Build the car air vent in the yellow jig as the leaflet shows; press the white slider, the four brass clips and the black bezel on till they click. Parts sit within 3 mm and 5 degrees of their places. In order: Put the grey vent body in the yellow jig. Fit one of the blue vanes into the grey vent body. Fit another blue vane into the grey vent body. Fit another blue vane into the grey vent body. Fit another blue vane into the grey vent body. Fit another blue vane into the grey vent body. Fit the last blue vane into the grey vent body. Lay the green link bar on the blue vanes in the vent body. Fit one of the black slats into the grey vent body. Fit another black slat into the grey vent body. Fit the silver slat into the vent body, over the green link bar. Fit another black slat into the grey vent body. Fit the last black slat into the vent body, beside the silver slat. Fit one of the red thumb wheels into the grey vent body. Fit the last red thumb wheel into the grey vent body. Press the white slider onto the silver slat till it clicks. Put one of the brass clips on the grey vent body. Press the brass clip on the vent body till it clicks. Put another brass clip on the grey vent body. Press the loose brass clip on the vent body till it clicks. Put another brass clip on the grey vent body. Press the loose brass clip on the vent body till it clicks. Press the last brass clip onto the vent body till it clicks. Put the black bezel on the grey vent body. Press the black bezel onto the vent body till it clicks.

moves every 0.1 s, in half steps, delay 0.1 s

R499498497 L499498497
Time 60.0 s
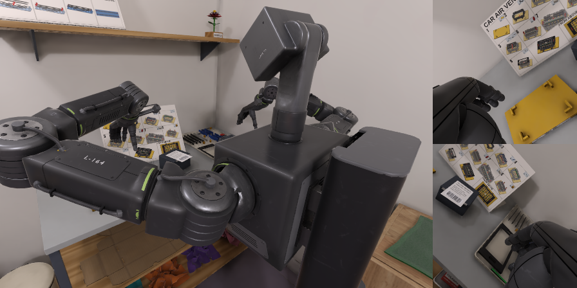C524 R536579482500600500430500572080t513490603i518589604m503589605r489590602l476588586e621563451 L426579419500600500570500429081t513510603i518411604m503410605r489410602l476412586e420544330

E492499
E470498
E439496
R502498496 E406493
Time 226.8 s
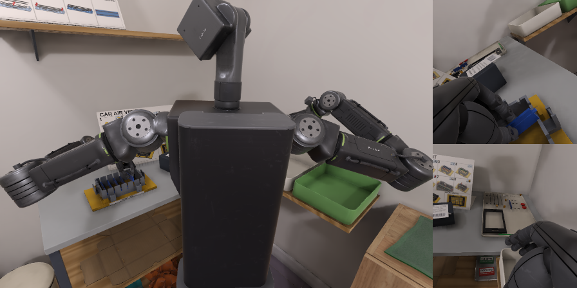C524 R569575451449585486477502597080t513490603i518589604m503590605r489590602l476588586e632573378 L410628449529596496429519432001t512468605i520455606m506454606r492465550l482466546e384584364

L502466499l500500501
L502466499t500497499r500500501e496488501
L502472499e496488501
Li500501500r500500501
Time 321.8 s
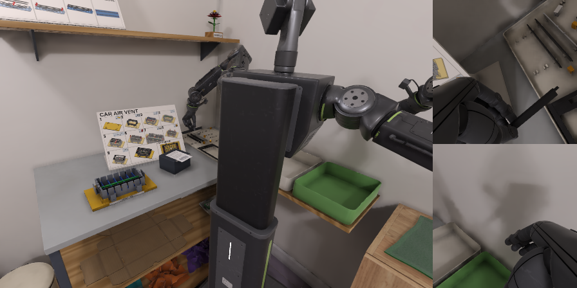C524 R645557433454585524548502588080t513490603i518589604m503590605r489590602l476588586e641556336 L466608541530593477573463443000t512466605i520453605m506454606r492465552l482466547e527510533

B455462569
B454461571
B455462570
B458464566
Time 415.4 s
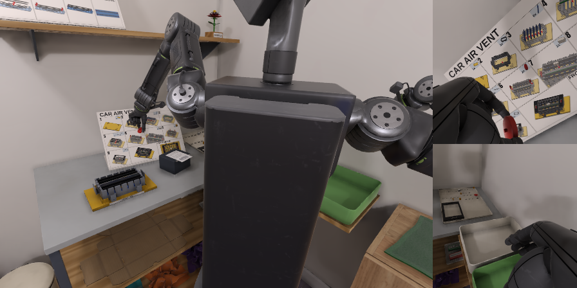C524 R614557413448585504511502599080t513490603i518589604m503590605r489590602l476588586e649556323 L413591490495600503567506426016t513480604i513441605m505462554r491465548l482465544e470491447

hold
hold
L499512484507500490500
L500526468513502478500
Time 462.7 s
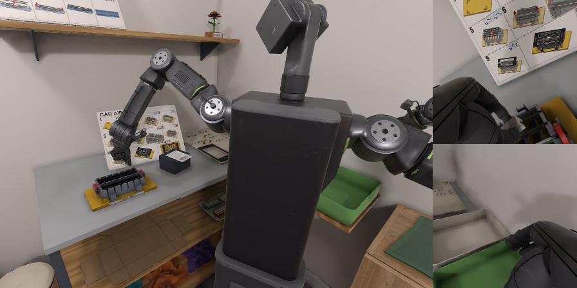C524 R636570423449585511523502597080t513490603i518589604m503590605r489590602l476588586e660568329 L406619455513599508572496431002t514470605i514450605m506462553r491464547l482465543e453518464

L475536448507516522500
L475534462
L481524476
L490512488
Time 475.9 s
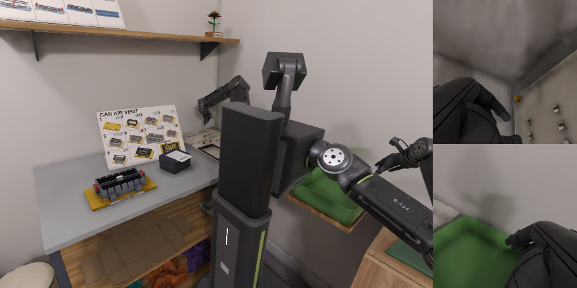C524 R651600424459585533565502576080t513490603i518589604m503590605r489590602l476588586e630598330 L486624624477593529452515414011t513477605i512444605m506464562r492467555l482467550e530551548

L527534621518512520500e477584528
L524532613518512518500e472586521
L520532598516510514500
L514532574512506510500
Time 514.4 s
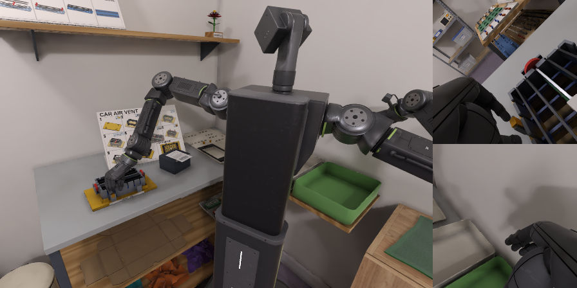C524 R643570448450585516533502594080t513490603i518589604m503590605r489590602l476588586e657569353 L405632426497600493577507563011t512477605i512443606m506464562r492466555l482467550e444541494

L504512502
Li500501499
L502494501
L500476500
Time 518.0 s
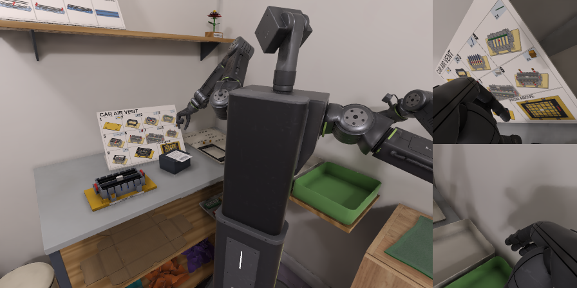C524 R643570448450585516533502594080t513490603i518589604m503590605r489590602l476588586e657569353 L457603533489597478594503466011t512477605i512444605m506464562r492466555l482467550e525503511

L560564600518540492500
L558570602521540491500
L556574601521540491500
L554576600519540491500
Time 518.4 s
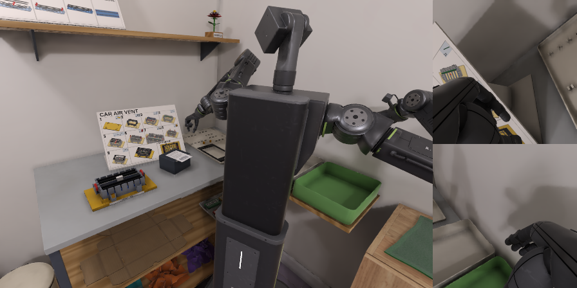C524 R643570448450585516533502594080t513490603i518589604m503590605r489590602l476588586e656569352 L467614550489599490584504446011t512477605i512444605m506464562r492466555l482467550e534515515

L551576597519538491500
L547572591518534492500
L543566580516530493500
L532558563512520496500
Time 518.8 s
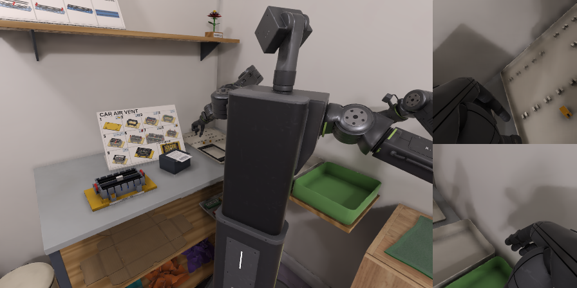C524 R643570448450585516533502594080t513490603i518589604m503590605r489590602l476588586e656569352 L476626567492600502571507430011t512477605i512444605m506464562r492466555l482467550e540532519

L522546546508512497500
L513530527
hold
hold
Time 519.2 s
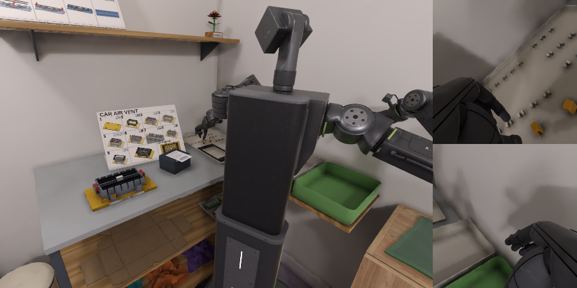C524 R643570448450585516533502594080t513490603i518589604m503590605r489590602l476588586e656569352 L480634575494600506566509425011t512477605i512444605m506464562r492466555l482467550e541543520

hold
hold
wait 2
L494500498
hold
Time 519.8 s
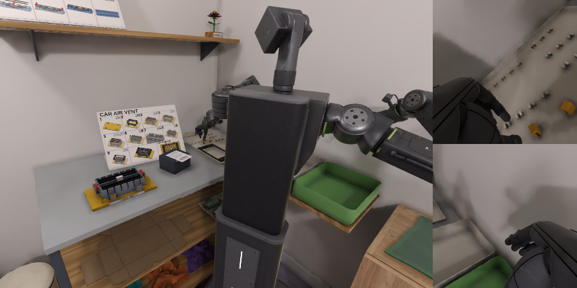C524 R643570448450585516533502594080t513490603i518589604m503590605r489590602l476588586e656569352 L480634575494600507566509425011t512477605i512444605m506464562r492466555l482467550e542544520

hold
hold
hold
L507508505
L514518512500502500500
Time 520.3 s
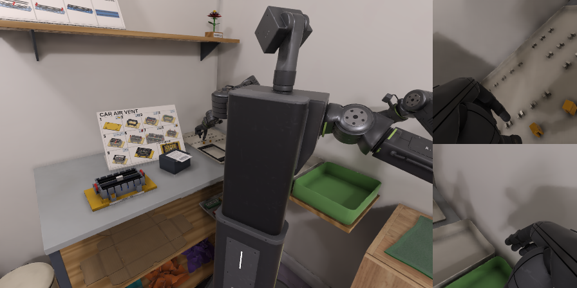C524 R643570448450585516533502594080t513490603i518589604m503590605r489590602l476588586e656569352 L480634575494600507566509425011t512477605i512444605m506464562r492466555l482467550e541544520

L518528514
L516530513500504500500
L510530506
L504526502
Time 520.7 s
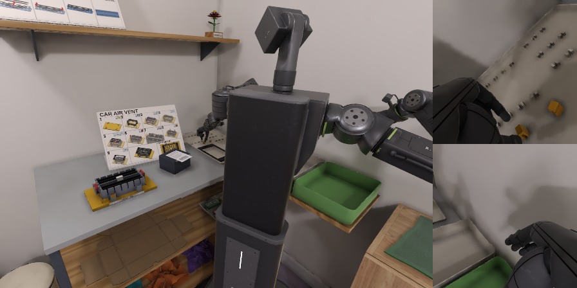C524 R643570448450585516533502594080t513490603i518589604m503590605r489590602l476588586e656569352 L483638577494600507565509424011t512477605i512444605m506464562r492466555l482467550e542547521

L500518500
hold
hold
hold
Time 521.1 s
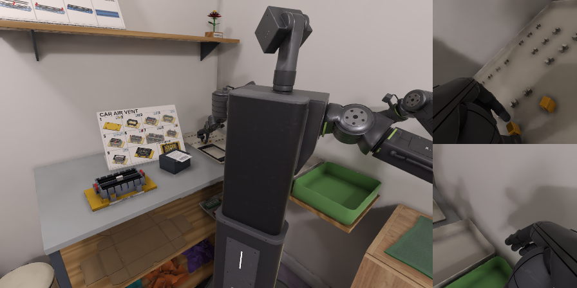C524 R643570448450585516533502594080t513490603i518589604m503590605r489590602l476588586e656569352 L483641578494600507564509424011t512477605i512444605m506464562r492466555l482467550e542551520

Lt500496499i500502500
Lt500494500i500504501
hold
Lt500496500i500505500
Lt500495500i501507500
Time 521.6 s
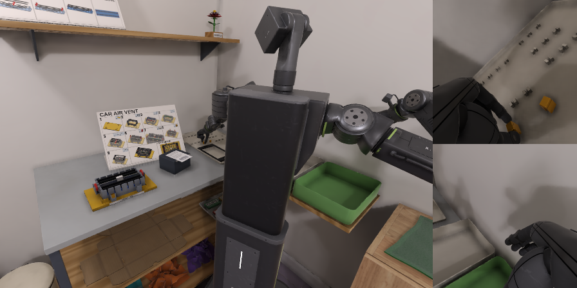C524 R643570448450585516533502594080t513490603i518589604m503590605r489590602l476588586e656569352 L483641578494600507564509424003t512472605i513448606m506464562r492466555l482467550e542551520

Lt500495500i501507500
Lt501497499i501504499
Lt501493497i501508496m500500498r500500499l501500499
Lt501492497i501509496m500500497r500500498l501500498
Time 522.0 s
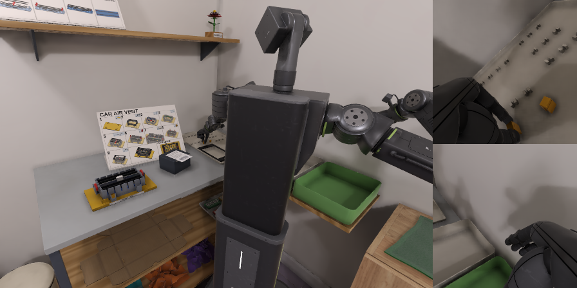C524 R643570448450585516533502594080t513490603i518589604m503590605r489590602l476588586e656569352 L483641578494600507564509424002t512471605i513450607m506464562r492466555l482467550e542551520

Lt501489497i502510497
Lm500500497r500500498l501500498
Lm500500497r500500498l500500498
hold
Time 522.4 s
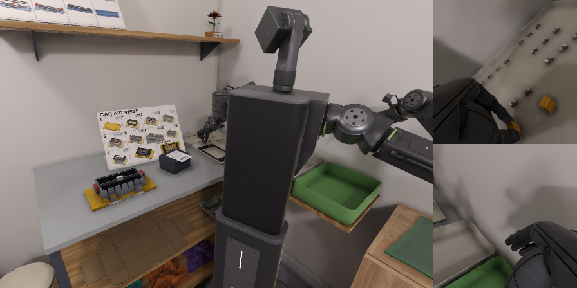C524 R643570448450585516533502594080t513490603i518589604m503590605r489590602l476588586e656569352 L483641578494600507564509424001t513470605i514450606m506464558r492466552l483467547e542551520

Li501511496m500500497r500500498l500500498
hold
L498490499m500500498r500500498l500499498
L498472499
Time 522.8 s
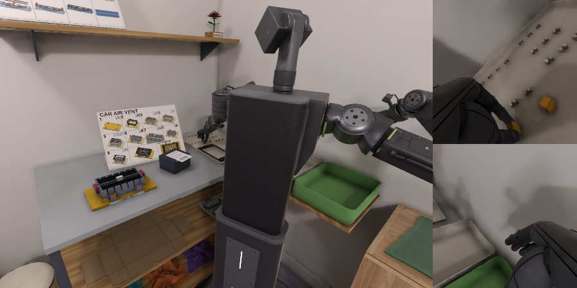C524 R643570448450585516533502594080t513490603i518589604m503590605r489590602l476588586e656569352 L483641578494600507564509424001t512471605i514451606m506464556r492466551l482467546e542551520

L498456499
L498450499i501510497m500499499r500499499l500499499
L499458497
hold
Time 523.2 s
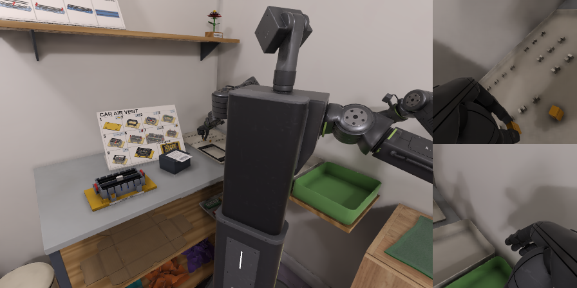C524 R643570448450585516533502594080t513490603i518589604m503590605r489590602l476588586e656569352 L483635578494600507564509424001t512471605i513451606m506463555r492465549l482466544e542545520

hold
hold
hold
L492478488e496474498
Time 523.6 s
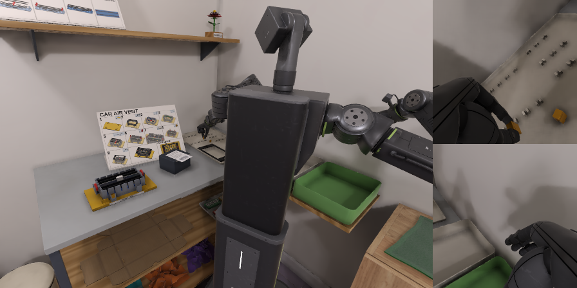C524 R643570448450585516533502594080t513490603i518589604m503590605r489590602l476588586e656569352 L483633577494600507564509424001t512471605i513451606m506463554r492465549l482466544e542542520

L484458472500498500500
L469442444497486497500
L455438421493474495500
L444438404489464491500
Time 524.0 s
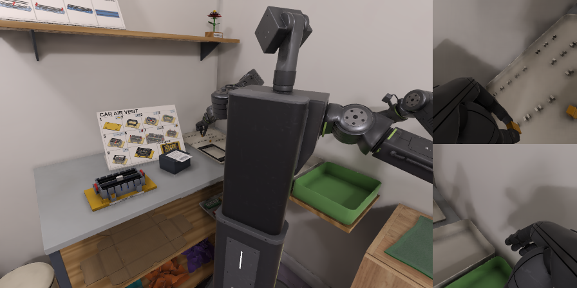C524 R643570448450585516533502594080t513490603i518589604m503590605r489590602l476588586e656569352 L479624570495600505569507428001t512471605i513451606m506463554r492465549l482466544e541533519

L438442392487460490500
L436446387487458490500
L435450385487456490500
L434456382487456490500
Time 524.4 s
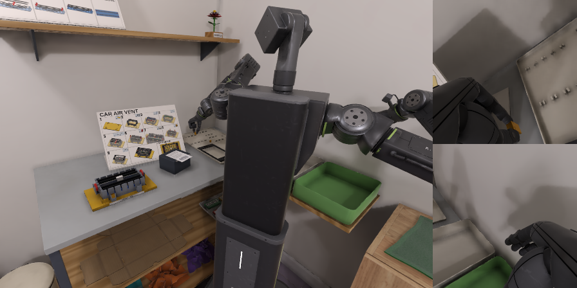C524 R643570448450585516533502594080t513490603i518589604m503590605r489590602l476588586e656569352 L469615552500600498584499446001t512471605i513451606m506463554r492465549l482466544e532516517

L431464379487456490500
L427476377487454490500
L427488377489454491500
L427500377492454494500
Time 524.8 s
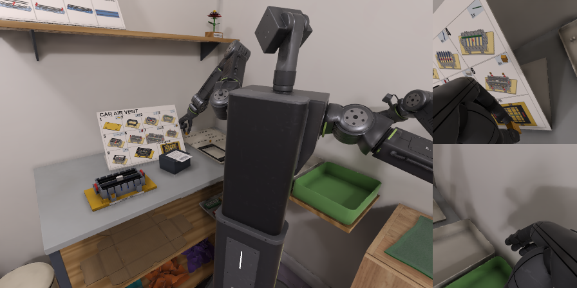C524 R643570448450585516533502594080t513490603i518589604m503590605r489590602l476588586e657569352 L458610532507600493595491470001t512471605i513451606m506463554r492465549l482466544e518505513

L425508376493456497500
L425516376494456500500
L425522378494456500500
L426528379494456500500
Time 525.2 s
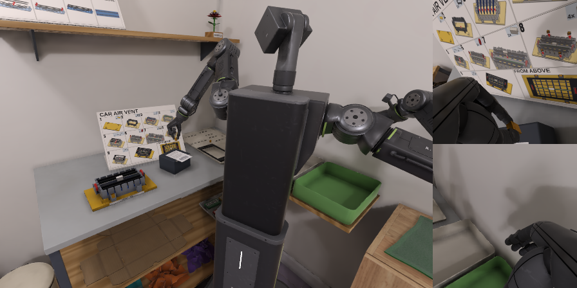C524 R643570448450585516533502594080t513490603i518589604m503590605r489590602l476588586e657569353 L446612511511599492599489495001t512471605i513451606m506463554r492465549l482466544e507506516

L427530377494456498500
L432528375494456500500
L436526372494456500500e398532497
L443524371497456501500
